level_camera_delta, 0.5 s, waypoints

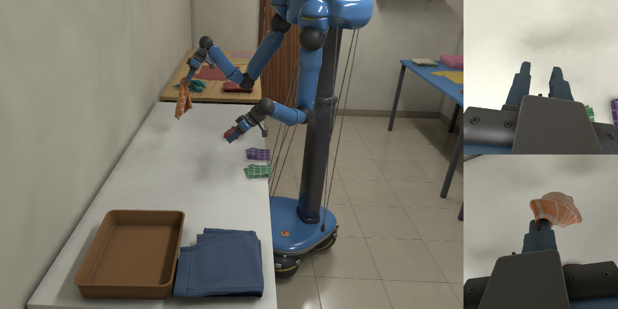R -231 615 2097, -46 88 -14, 5 18 98, 2. L 11 742 1617, -65 75 14, 34 12 93, 28. Base. Camera 950, 1 45 89, 100 -2 0

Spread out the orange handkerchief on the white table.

R518462420500482507502 L500500500 B500500500
